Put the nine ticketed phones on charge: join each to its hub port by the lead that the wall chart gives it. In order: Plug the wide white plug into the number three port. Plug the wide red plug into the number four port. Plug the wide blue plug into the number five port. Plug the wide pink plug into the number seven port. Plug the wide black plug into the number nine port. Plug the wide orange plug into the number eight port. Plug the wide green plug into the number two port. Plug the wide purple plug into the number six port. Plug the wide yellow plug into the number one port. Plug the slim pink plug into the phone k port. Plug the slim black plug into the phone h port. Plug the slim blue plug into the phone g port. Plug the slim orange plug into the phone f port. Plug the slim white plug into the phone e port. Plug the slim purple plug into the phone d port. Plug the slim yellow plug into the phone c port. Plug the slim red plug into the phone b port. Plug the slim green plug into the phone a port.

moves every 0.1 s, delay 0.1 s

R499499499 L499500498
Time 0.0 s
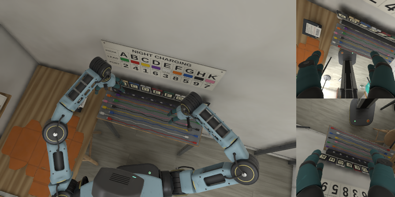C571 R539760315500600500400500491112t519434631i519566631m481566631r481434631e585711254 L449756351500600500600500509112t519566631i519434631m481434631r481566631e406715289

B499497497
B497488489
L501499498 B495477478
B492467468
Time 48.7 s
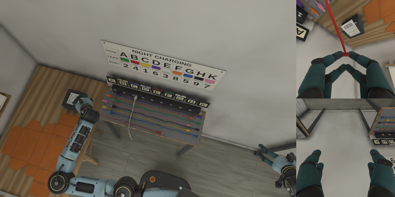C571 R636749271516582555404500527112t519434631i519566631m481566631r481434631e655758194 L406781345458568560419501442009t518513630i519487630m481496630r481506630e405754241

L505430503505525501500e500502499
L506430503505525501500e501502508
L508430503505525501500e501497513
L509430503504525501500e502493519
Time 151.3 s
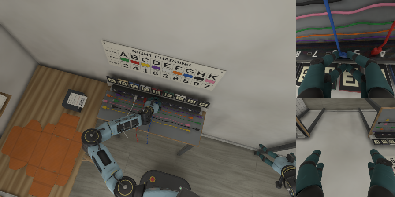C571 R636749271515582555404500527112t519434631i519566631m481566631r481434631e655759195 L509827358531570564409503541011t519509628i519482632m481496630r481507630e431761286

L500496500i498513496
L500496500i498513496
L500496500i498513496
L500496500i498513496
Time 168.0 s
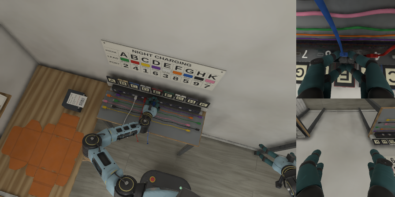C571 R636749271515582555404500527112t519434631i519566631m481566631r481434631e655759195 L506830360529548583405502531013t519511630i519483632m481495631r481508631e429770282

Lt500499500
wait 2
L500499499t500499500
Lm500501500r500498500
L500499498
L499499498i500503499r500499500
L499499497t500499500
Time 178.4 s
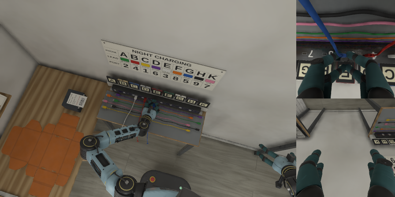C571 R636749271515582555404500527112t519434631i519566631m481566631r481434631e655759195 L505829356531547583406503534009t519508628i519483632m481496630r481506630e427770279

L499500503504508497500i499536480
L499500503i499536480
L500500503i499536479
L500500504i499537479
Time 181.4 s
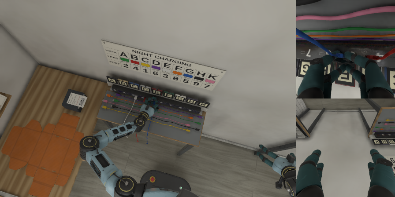C571 R636749270516582555404500527112t519434631i519566631m481566631r481434631e655759195 L506830360541542581410505543008t520504625i519480633m481496630r481506630e427770279

Li498540477
Li498540477
Li498540477
Li498541477
Li498541477
Lt499485492i498541477
Li498541477
L501498508502500500500i498541477
L501499508502501501500i498541477
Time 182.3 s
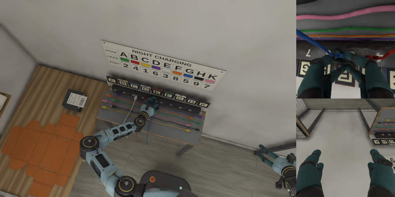C571 R636749270516582555404500527112t519434631i519566631m481566631r481434631e655759195 L505830360541543580410505543008t519504625i519480633m481496630r481506630e427770279

L501499508502503501500t499487494i500542474
L501499508502504501500
L501499508502504501500
L501499507502504502500
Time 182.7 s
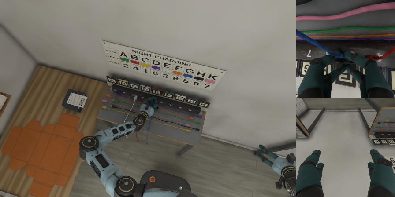C571 R636749270516582555404500527112t519434631i519566631m481566631r481434631e655759195 L506830361544542579412504547008t519504626i519480633m481496630r481506630e427770279

L501499507502503501500
L502499508502502501500
hold
L502499508
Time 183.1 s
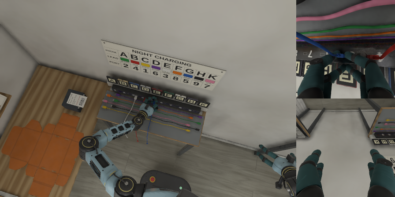C571 R636749270516582555404500527112t519434631i519566631m481566631r481434631e655759195 L506830361547543578414503550008t519504626i519480633m481496630r481506630e426770279

L502499509
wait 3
L503499510
hold
L503499511
hold
L503499511501497500500
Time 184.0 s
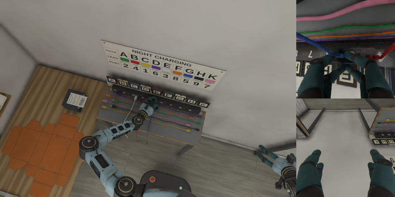C571 R636749270516582555404500527112t519434631i519566631m481566631r481434631e655759195 L506830361547543577414503551008t519504625i519480633m481496630r481506630e427770279

L503499511501496500500
L504499511502495500500
L504499512502495500500
L503499512502497500500
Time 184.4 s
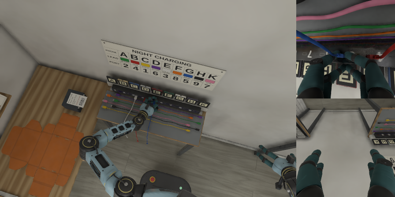C571 R636749269516582555404500527112t519434631i519566631m481566631r481434631e655759195 L506830361545543578413503548008t519504626i519480632m481496630r481506630e427769280

L503499513502500499500
L503499513502502499500
L503499513502503499500
L503499513502503500500
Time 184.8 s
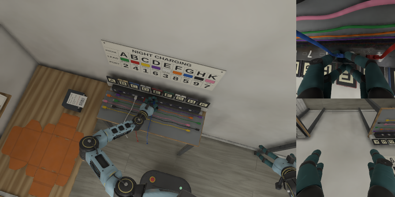C571 R635749269516582555404500527112t519434631i519566631m481566631r481434631e655759195 L506830361546543577413503550008t519504625i519480632m481496630r481506630e427770280

L503499513502503500500
L503499513502501500500
L504499512502498500500
L504499512502496500500
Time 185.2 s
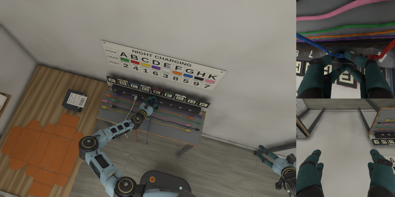C571 R636749269516582555404500527112t519434631i519566631m481566631r481434631e655759195 L506830361549544576415503553008t519503625i519480632m481496630r481506630e426769279

L504499512503496500500
hold
L504499512502497499500
hold
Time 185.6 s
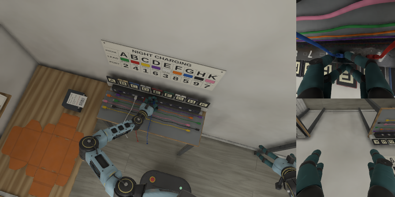C571 R635749269516582555404500527112t519434631i519566631m481566631r481434631e655759195 L506830361547543577414503551008t519504625i519480632m481496630r481506630e427769280

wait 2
L503499511
L503499509
L502499506
L501499504
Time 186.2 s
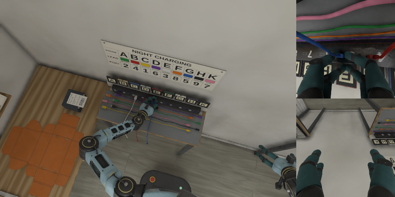C571 R636749270516582555404500527112t519434631i519566631m481566631r481434631e655759195 L506830361546543577413503550008t519504625i519480632m481496630r481506630e427769280

L501499501
L500499499502499500500
L500499499
L500499499
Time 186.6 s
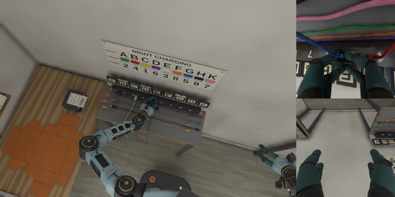C571 R636749270516582555404500527112t519434631i519566631m481566631r481434631e655759195 L506830361546543578413503549008t519504626i519480632m481496630r481506630e426770279

L500499499
Lt499485493i500540476
hold
hold
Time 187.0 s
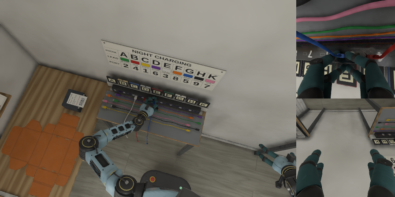C571 R636749271516582555404500527112t519434631i519566631m481566631r481434631e655759195 L506830360545542578413502549009t519505626i519481632m481496630r481506630e426770279

hold
L500499499
hold
L500499498t500484491
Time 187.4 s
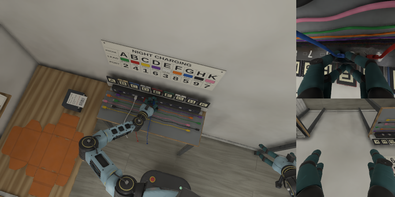C571 R636749271515582555404500527112t519434631i519566631m481566631r481434631e655759195 L505830360545542579413502549009t519505627i519481632m481496630r481506630e426770278

hold
hold
L499500498
hold
hold
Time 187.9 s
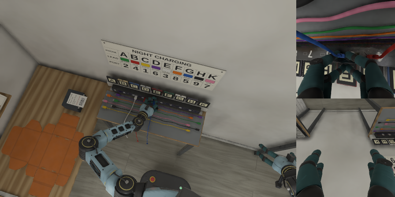C571 R636749271515582555404500527112t519434631i519566631m481566631r481434631e655759195 L505830360545542579413502549009t519506627i519481632m481496630r481506630e426770278

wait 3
L500499498499498500500t500488494i499532484m500525483r500475484
L500499498499496501500t500493497i499524490m500518490r500482490
L501499498498493501500t500496499i499519493m500513493r500487493
L501499498497492501500t500497500i499514496m500510496r500491496
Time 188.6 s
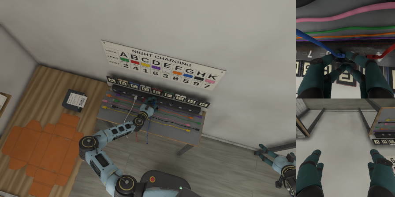C571 R636749271515582555404500527112t519434631i519566631m481566631r481434631e655759195 L505830360544542579412502548009t519506627i519481632m481496630r481506630e426770278

L501499499497491502500t500498500i499511497m500507497r500493497
L501499499497491502500t499499501i499508498m500505498r500495498
L502499500497491502500t499500500m500504498r500496498
L502499500497492501500i500507498m500503499r500497499
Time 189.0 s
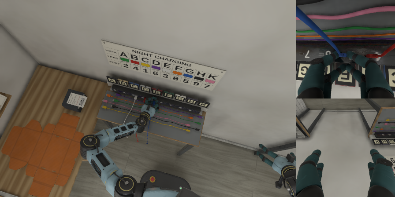C571 R636749271516582555404500527112t519434631i519566631m481566631r481434631e655759195 L506830360535545582408502539012t519509629i519481632m481495631r481507631e427770280

L501499500498494501500t500501500i500506498m500502499r500498499
Li500505498
L500499500m500502499r500498499
L500499500500499500500
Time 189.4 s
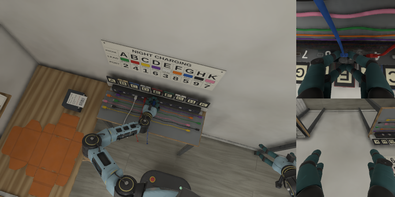C571 R636749271515582555404500527112t519434631i519566631m481566631r481434631e655759195 L506830360529548583405502532013t519511630i519482632m481495631r481508631e429770282

Lm500501499r500498499
Lt500500501i500503499
Lr500499500
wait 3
Li500502500m500501500r500499500
L500500500i500501500m500499500r500500499
Lt500502500i500498500m500498500r500502500
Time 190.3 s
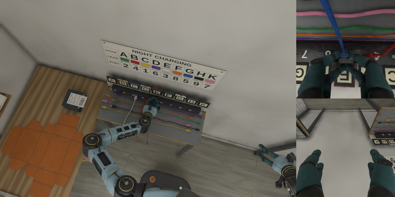C571 R636749271515582555404500527112t519434631i519566631m481566631r481434631e655759195 L506830360528548583405502531013t519512631i519482632m481494631r481508631e429770282

Lt500505500i500496500m500495500r500505500
Lt500510500i500491499m500487500r500512500
Lt500511500i500491499
Lt500511500i500494499m500490500
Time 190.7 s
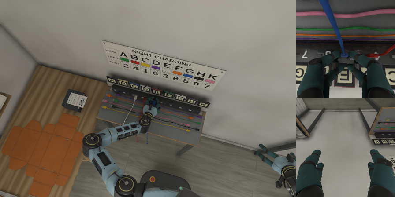C571 R636749271515582555404500527112t519434631i519566631m481566631r481434631e655759195 L506830360528548583405502531023t519517630i519477632m481487631r481515631e430770282

Lt500508501i500502500
Li500505500
L500500500t499504501
Lt499502501
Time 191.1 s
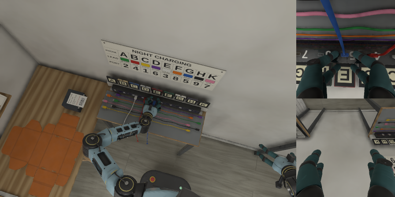C571 R636749271515582555404500527112t519434631i519566631m481566631r481434631e655759195 L506830360528548583405502531031t519524631i519477631m481480631r481521631e430770282

L501500500i500502500
hold
L501499500t500500501
L501499500
Lt500499501
Lt500498500
L501500499t500497500
L501499497499500500500
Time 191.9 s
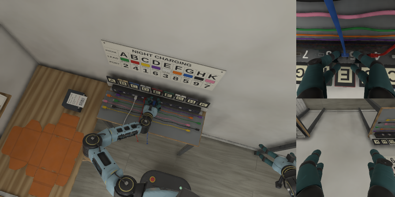C571 R636749271515582555404500527112t519434631i519566631m481566631r481434631e655759195 L506830359527549583405502531029t519525632i519479631m481480631r481521631e430771282

L500499492498500501500t499497500
L498498489497499502500t500498500
L496498486497499503500
L496498489
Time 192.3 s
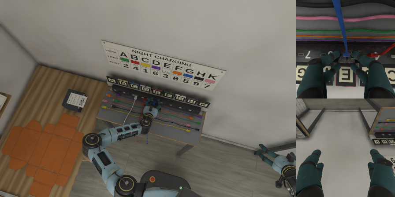C571 R636749271515582555404500527112t519434631i519566631m481566631r481434631e655759195 L507830358527550582405501530026t518521632i519479631m481480631r481521631e429770282

L498499492498499501500
L499500496
hold
hold
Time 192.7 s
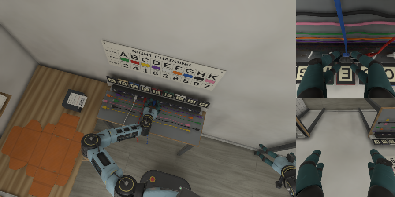C571 R636749271515582555404500527112t519434631i519566631m481566631r481434631e655759195 L506829355525553581404500529025t519521632i519479631m481480631r481521631e428769281

hold
L498499500500501501500t500494499i500505500m500504500r500495500
L497499500500502501500
Lt500494500i500505500m500504500
Lt500495500i500505500m500504500r500495500
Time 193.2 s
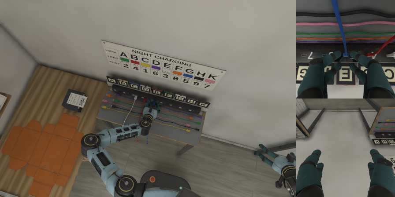C571 R636749271515582555404500527112t519434631i519566631m481566631r481434631e655759195 L505829355525553581405500530017t519516631i519483631m481482631r481517631e428769281

L499499500t500496500i500505500m500504500r500496500
Lt500495500i500505500m500504500r500496500
Lt500500499i500500499m500504500r500495500
Li500500499m500504500
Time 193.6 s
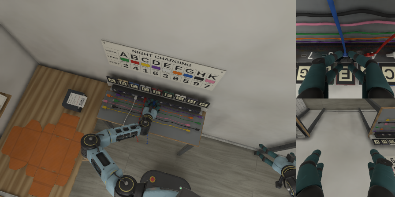C571 R636749271515582555404500527112t519434631i519566631m481566631r481434631e655759195 L505829355526553581405500531011t519513632i519486632m481487631r481513631e428769281

Lt500501499m500504500r500495500
Lm500504500r500495500
Lt500501500m500504500r500495500
Lm500504500r500496500
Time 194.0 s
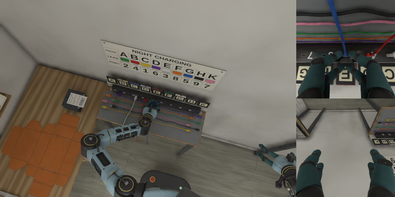C571 R636749271515582555404500527112t519434631i519566631m481566631r481434631e655759195 L505829355526553581405500531013t519514631i519485631m481491631r481508631e428769281

Lm500502500
Lt500493498i500511496m500510495r500490495
Lt500489495i500518492m500517491r500483490
Lt500489496
Lt500494498i500511496m500511495r500489495
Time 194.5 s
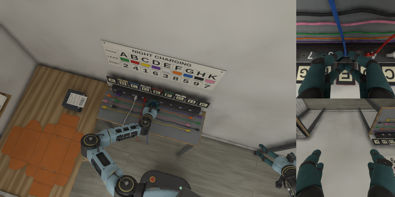C571 R636749271515582555404500527112t519434631i519566631m481566631r481434631e655759195 L505829355526553581405500531009t519512630i519487630m481493630r481505631e428769281

Lt500499500i500503499m500508496r500492496
Lt500498500i500505499m500510496r500491496
Li500507498m500511495r500489495
L500500502t500496499i500508497m500513494r500487494
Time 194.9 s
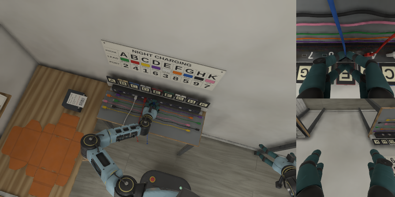C571 R636749271515582555404500527112t519434631i519566631m481566631r481434631e655759195 L505829355526553581405500531001t519509629i519492629m481493630r481505630e428769281

L500500503t500495498i500510496m500514493r500486493
L501500504501500500500t500494497i500511495m500516492r500484492e503498504
L501499506t500493497i500512494m500517491r500483491
L502499507t500492497i500513494m500518491r500482490
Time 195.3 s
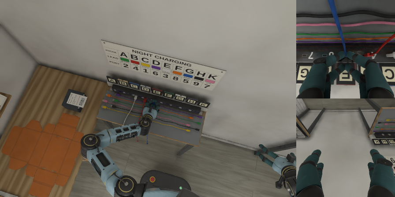C571 R636749270515582555404500527112t519434631i519566631m481566631r481434631e655759195 L505829355526553581405500531000t519508629i519492629m481493630r481504631e428769281

L502499507i500514493m500519490r500481489
L502499508t500491496i500516492m500520489r500480488
L502499509t500490496m500521488r500479488
L502500510t499490495i500518491m500522487r500478487
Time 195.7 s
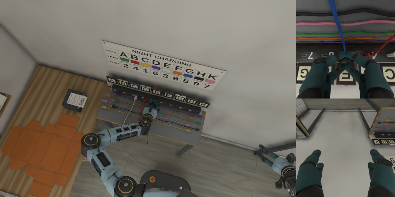C571 R636749270515582555404500527112t519434631i519566631m481566631r481434631e655758194 L506829355526553580405499531000t519508629i519492629m481494630r481504630e429768282

L502500511t499489495i500519490m500523486r500477486
L502500512t499488494i500520489m500525485r500476485
L502500513t499487494i500521488r500475484
Li500522488m500527484r500474483
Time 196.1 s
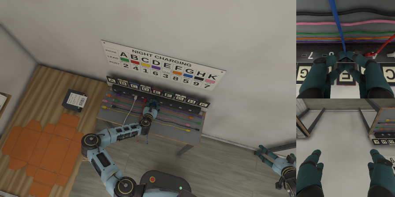C571 R636749270516582555404500527112t519434631i519566631m481566631r481434631e655758194 L506829355526554580405500531000t519508629i519492629m481494630r481504630e429768282

Lt499486493i500523487m500527483r500473482
Lt499485493i500524486m500528482r500472481
Lt499484492i500525485m500529481r500471480
Li500526484m500530480r500470479
Lt499483491i500527483m500531479r500469478
Lt499482490i500528481m500532477r500468476
L502500510
L501500508t499481490i500529481m500533476r500467475
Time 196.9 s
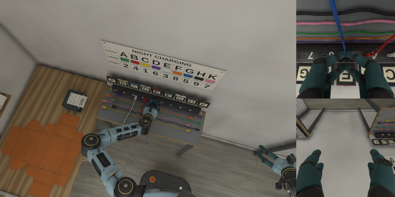C571 R636749269516582555404500527112t519434631i519566631m481566631r481434631e655758194 L506829356526554580405500531000t519508628i519492629m481494630r481504630e429768283

L500500505
L499500502
L499499501
Lt499482490
